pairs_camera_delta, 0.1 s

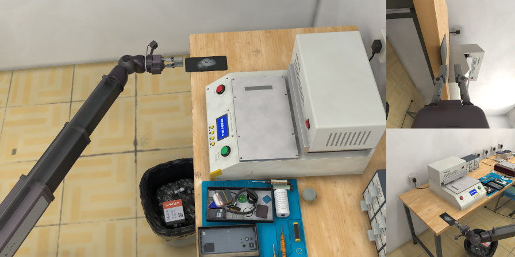R -50 -248 1720, 100 -5 -3, -5 -55 -83, 14. Camera 2067, -5 -55 -84

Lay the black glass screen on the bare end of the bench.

position x=-1 y=-16 z=-24
